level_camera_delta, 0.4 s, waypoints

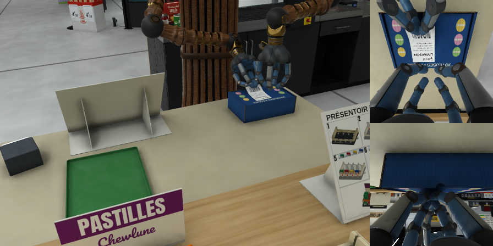R 291 623 1450, 26 54 -80, 79 -59 -15, 0, tips 0 -9 177, 9 0 178, -1 10 178, -10 0 178. L 355 578 1346, 1 100 -4, 45 3 89, 29, tips 0 25 179, 25 0 179, 0 -24 179, -24 0 179. Base. Camera 735, -2 49 87, 100 5 0

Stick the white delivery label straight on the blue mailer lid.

R499500500t501517489i468499475m500467474r533500476 L462549525500500500501t500500500i500500500m500500500r500500500 B500500500
